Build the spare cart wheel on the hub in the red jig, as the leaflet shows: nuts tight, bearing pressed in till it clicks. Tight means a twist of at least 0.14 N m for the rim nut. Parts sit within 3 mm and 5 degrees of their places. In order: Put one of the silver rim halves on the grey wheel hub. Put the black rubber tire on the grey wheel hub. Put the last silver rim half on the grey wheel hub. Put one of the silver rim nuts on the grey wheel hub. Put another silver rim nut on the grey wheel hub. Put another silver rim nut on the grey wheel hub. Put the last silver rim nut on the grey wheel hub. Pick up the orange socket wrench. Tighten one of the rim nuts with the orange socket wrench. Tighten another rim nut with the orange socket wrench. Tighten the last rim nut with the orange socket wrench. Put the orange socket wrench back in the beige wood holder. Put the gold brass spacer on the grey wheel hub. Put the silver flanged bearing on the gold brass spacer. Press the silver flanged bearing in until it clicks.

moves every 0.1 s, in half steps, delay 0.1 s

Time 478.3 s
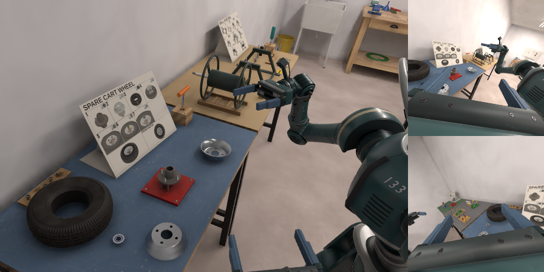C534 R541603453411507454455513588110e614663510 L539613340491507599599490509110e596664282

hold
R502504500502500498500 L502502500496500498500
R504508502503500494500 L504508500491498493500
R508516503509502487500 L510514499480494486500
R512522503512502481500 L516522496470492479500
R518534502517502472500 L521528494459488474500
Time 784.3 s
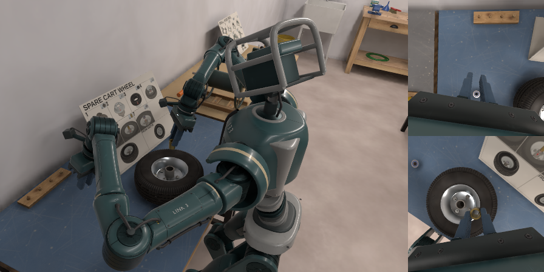C534 R488668479471595490462498592022e529603554 L430664415467594504554515583017e476633346

R503540453
R501538474
R499530488e486506483
R500520498
R500510502
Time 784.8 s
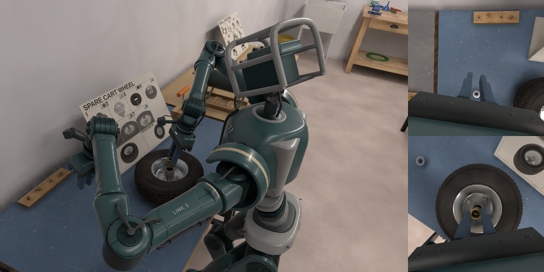C534 R488678467471595490462498592022e519604543 L429664415467594504554515583017e476633346

hold
R500500500
hold
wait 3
R498502500
R496504500500500502500
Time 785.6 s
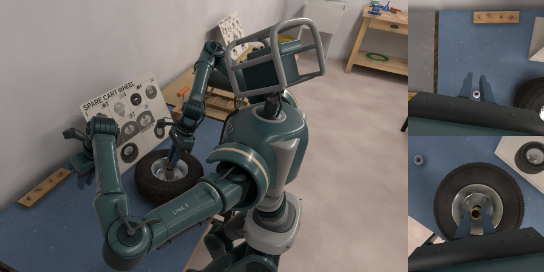C534 R488679467471595490462498592022e519605543 L429664415467594504554515583017e476633346

R496506500
R498508500
R498510500
R500512500
R500512500
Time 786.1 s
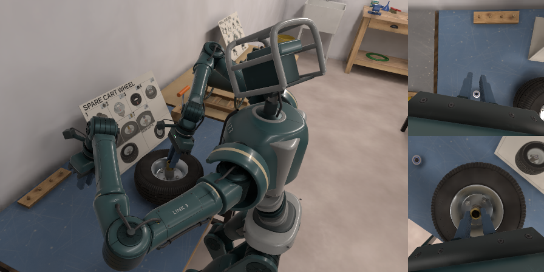C534 R487681468470595490462498592022e518606543 L430664415467594504554515583017e476633346

R500512500
R500512500
R500512500
R500508500
hold
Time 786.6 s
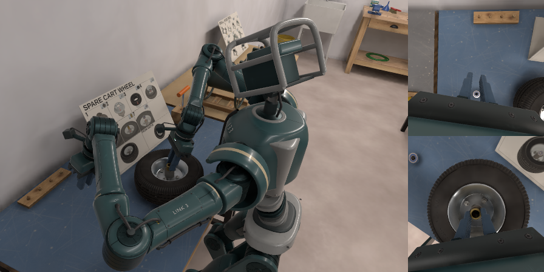C534 R487684468470595490462498592022e517607542 L429664415467594504554515583017e476633346

hold
R500500500500500500510
hold
hold
hold
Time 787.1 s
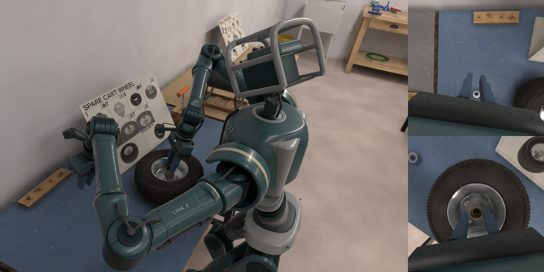C534 R487685468470595490462498592032e517608542 L430664415467594504554515583017e476633346

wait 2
R500492500 L504504498500500498500
R500484504500502500500 L508508497500500496500
R504474518502504500500 L512516495497500494500
R508468537502506500500 L517522492497500492500
R511466565504510498500 L523530490497500488500
R515468589504516498500 L529536487496498484503
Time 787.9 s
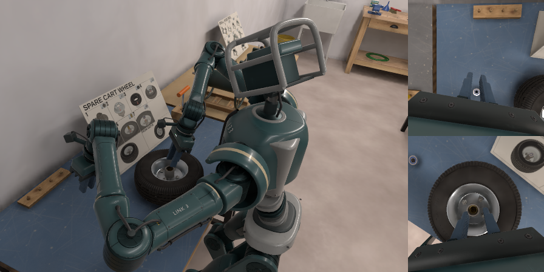C534 R488680471470595491464497593032e521605545 L432667414471596503555514583017e476633345

R517472607506520497500e578486570 L535542484494498483500
R518476617506520499500e588492573 L540548482494500481507
R521476623506520499500e598502572 L542552480494500477500
R521478625506522497500e601510566 L544554479494500477507
R521478625508522497500 L542552482494498477500
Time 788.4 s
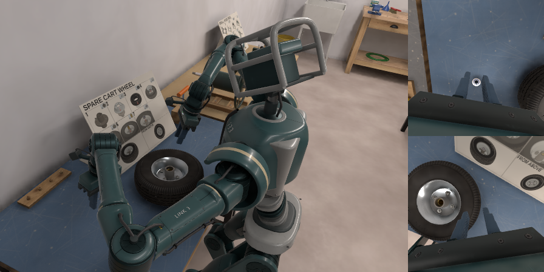C534 R493672499470595500480494598032e542603564 L441678410487599498556509582027e479635342

R521478623508522499500 L540550480494498479506
R521478625508522501500 L536544482494498481500
R519478623508522501500 L533538485496500484507
R518478613508520501500e583528522 L527530489497500486500
R514482593506518499500e566518513 L521524490497500490507
